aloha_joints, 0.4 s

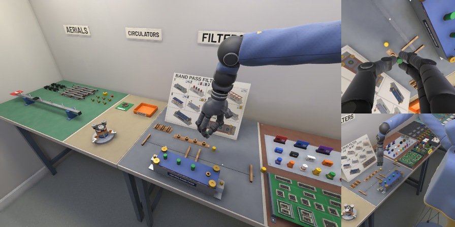R joints 114 21 -107 109 -70 21 48, 684 33 118, -4 9 -100, -64 76 9, 2, tips 0 -14 176, 15 10 178, -15 12 178. Torso joints 596. Camera 140 25 577, 78 27 -57, 32 -95 0
[1.997, 0.366, -1.864, 1.894, -1.226, 0.375, 0.841, 0.02, 0.000, -0.014, 0.176, 0.015, 0.010, 0.178, -0.015, 0.012, 0.178, 0.596]

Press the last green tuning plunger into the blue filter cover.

[1.992, 0.458, -1.770, 2.171, -1.228, 0.284, 1.459, 0.00, 0.000, -0.008, 0.174, 0.015, 0.006, 0.177, -0.015, 0.008, 0.177, 0.595]
